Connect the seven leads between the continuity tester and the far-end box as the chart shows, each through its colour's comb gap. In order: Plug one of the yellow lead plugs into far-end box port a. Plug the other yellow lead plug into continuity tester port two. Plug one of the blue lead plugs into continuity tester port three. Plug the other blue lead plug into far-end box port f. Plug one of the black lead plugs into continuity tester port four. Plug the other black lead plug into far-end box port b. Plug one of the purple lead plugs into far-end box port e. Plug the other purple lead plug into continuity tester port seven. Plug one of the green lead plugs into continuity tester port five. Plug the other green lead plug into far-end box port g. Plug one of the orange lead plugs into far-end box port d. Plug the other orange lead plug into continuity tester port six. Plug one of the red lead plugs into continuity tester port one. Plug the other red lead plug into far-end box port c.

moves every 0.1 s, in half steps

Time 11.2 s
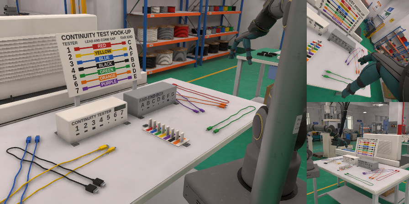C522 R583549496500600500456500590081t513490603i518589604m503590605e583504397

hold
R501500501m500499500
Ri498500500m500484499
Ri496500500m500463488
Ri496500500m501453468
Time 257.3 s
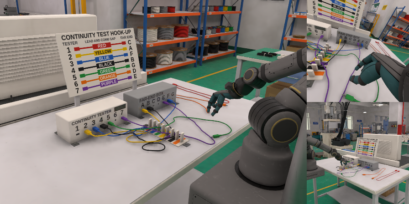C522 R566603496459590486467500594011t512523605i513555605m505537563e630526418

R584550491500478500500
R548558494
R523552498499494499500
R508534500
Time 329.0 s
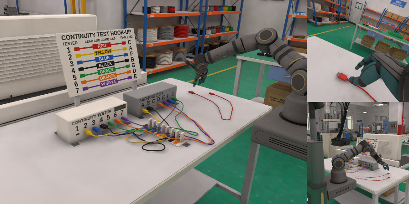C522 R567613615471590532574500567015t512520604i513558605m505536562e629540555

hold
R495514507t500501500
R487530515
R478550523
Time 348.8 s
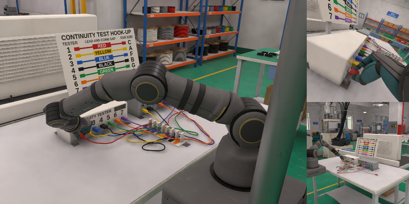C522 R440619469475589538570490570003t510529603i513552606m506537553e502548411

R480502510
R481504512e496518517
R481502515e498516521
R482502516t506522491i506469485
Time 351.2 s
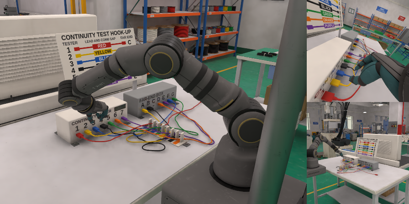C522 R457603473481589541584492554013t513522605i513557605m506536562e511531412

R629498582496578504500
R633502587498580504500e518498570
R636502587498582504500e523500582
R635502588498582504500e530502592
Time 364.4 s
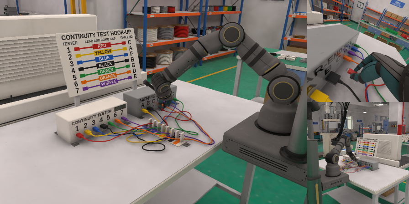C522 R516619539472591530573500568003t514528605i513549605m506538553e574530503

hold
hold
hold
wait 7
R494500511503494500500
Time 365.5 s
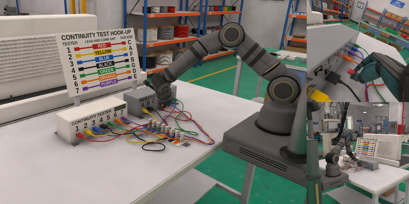C522 R516619539472591530573500568003t514528605i513549605m506538553e574530503

R486498521506490503500
R479498527507486505500
R479498527507486505500
R484500521504490504500
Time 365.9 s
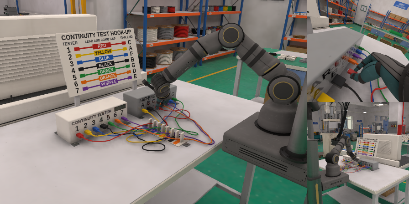C522 R513619543468590531569499573003t514528605i513549605m506538553e574531503

R492500512
hold
hold
R501498501
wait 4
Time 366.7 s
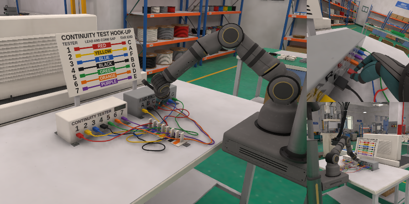C522 R512619544467589531567500574003t514528605i513549605m506538553e574531503

R498500504
R495500507
R492500510
R492498510501502501500
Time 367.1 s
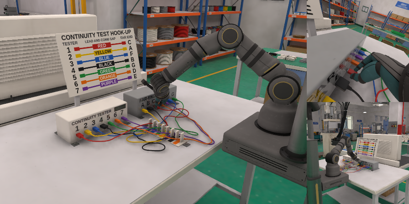C522 R511619544467589531568500574003t514528605i513549605m506538553e573531503

hold
hold
Rt502513496i502487496
Rt503515495i503485494
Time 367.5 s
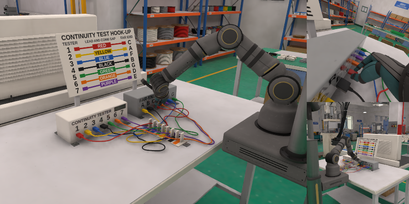C522 R511619545467589532568499573002t512529605i513549606m506538553e573532504

Rt503517494i503483493
Rt503518493i503481492
Rt504521492i504479491
R496502501500502503500t504526488i504474486
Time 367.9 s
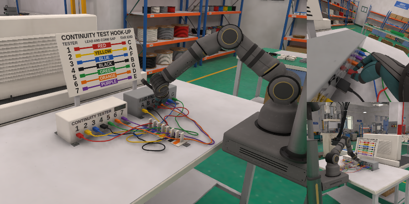C522 R511619545467589532568499573001t512530604i516549606m506538553e573532504

R492504500501506504500t505526488i503472485
R490504501503510506500t506524489i505475487
R489504502503510506500t506526488i506473486
R486504505503508506500t506527487i506472485
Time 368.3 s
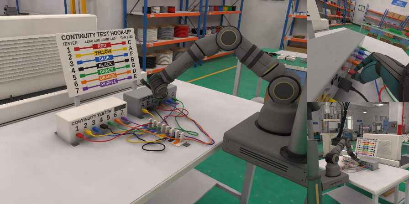C522 R510619545466588534571500570001t512530604i513549606m506538553e572533503

R483504505501506504500
R481504506
R481504509
R484502509
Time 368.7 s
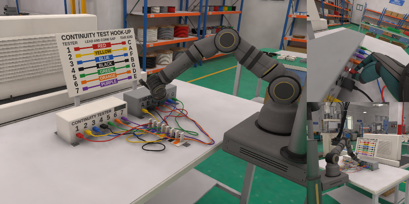C522 R509620545466587536573501568000t511531604i513550606m506538553e570535503

R483502511t508525488
R482502513
R482502513t505526488
R487500512
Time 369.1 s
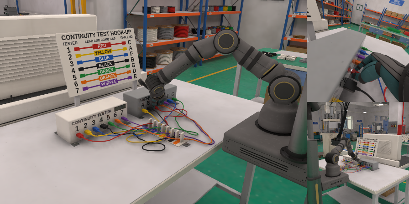C522 R508620546466587536574501568000t512531604i513550606m506538553e570536504

hold
hold
hold
hold
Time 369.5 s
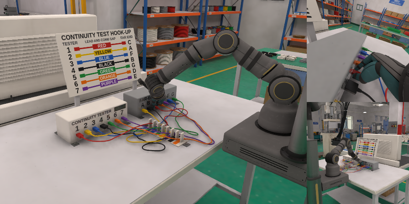C522 R507620547466587536574501568000t509532603i513551606m506538553e570536504

R490502504e500508508
Re503514527
Re509522546
Re513528559
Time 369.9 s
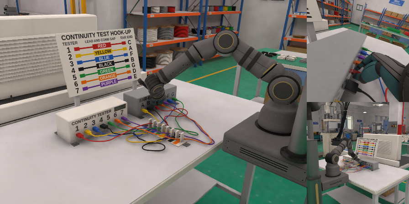C522 R507620547466587536574501568000t509533603i513551606m506538553e570537507

Re516534562
Re517542563
Rt508523489e517546560
R494502503t504514495i503482493e517544555
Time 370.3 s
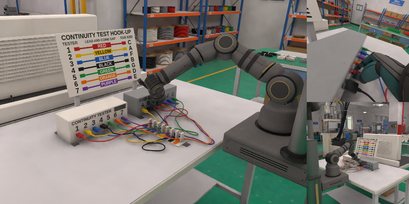C522 R507619547466587536574501568000t509533603i513551606m506538553e573542516

R501500499500496500500t500501500i500498500e517526539
R512498495500494500500t500499500i500501500
R520498490500494500500t500498500i500501500
R523496487t500498499i500501499
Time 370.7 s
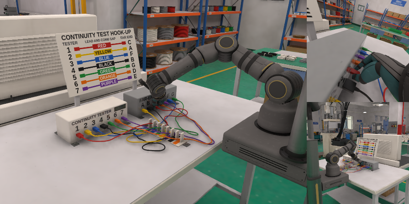C522 R508619546466587535572501569003t509530604i513554607m506538553e576545521

R519490491t500498499i500502499
R513484493500498500500t501493500i500505499m500500502
R509478495t503493501i500503500m500499505
R512464492m500499504
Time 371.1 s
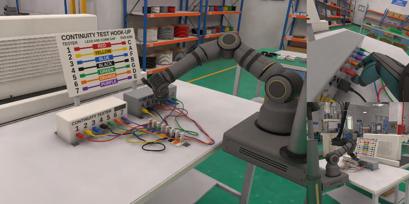C522 R511617544465587535571501570011t511524604i513558606m506537556e578542522

R518450487m500499506
R529434484500494500500t501499501
R547424487500484500500m499500504
R568426500499468499500
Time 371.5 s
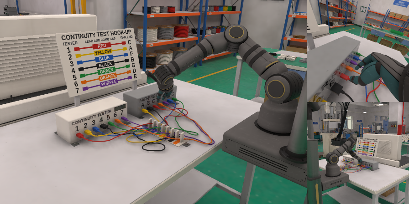C522 R515607542463587533568501573012t512522605i513557606m505537561e583535521

R585440519497452497500t501500500m500500502
R598458535499438496500m500500501e651408490
R603472547497428494500e660414473
R605480550497424494500e659424452
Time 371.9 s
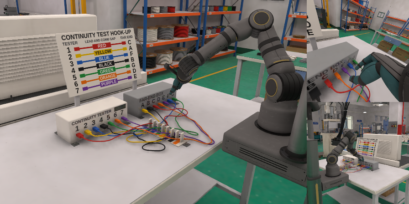C522 R528600546456587521545501589012t513522605i513557606m505536562e605520520

R607482551499424493500e650434430
R607486551500424494500e637450421
R607486551500424494500e625470426
R600488550500426494500e610486443
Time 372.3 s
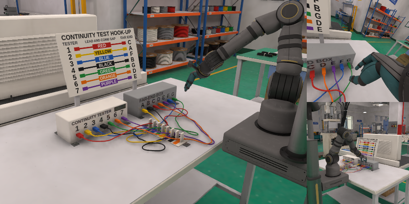C522 R546598554455589500500500600012t513522605i513557606m505536562e627511509

R590486545499432496500e603506468
R575486540500444497500e597522490
R557486532501458499500e589534511
R537490523503472500500e571536516
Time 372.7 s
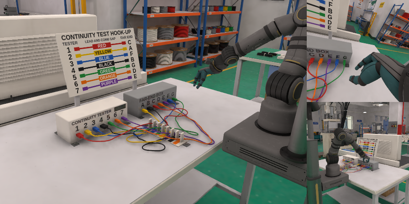C522 R556596558458590487473501596012t513522605i513557606m505536562e642513506

Re545526513
R508498506500492500500e521514508
Re507504505
hold
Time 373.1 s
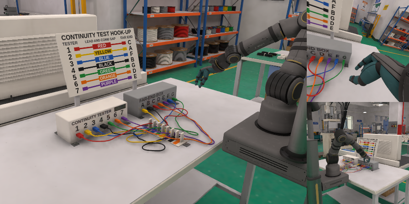C522 R559595560459590485466500594012t513522605i513557606m505536562e648516507

hold
hold
hold
hold
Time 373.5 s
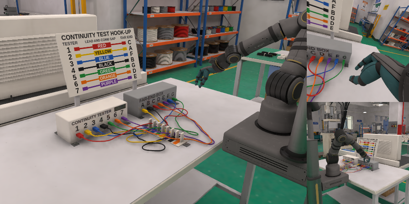C522 R559595560459590485466500594012t513522605i513557606m505536562e648516508

hold
hold
hold
hold
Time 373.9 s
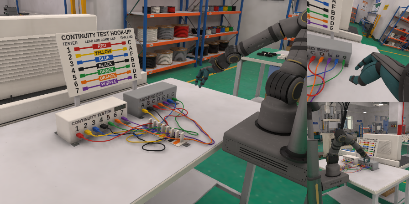C522 R559595560459590485466500594012t513522605i513557606m505536562e648516508

done
